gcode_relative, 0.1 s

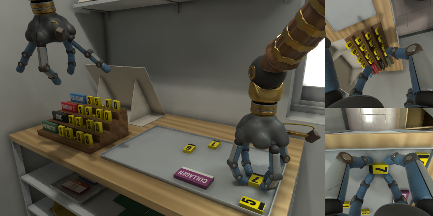R 554 -443 20, 0 0 -100, -47 88 0, 48, tips 0 -35 177, 34 -2 177, -1 33 177, -33 1 177. L 549 143 282, 26 5 -97, -95 -16 -26, 60, tips 0 40 179, 146 0 158, 0 -40 179, -146 0 157. Base. Camera -33 -386 377, 91 32 -28, 32 -95 -2

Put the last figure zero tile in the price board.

T1 G91 G1 X0.0 Y0.0 Z0.0 A0.0 B0.0 C0.0 S53.5
T2 G91 G1 X0.0 Y0.0 Z0.0 A0.0 B0.0 C0.0 S59.3
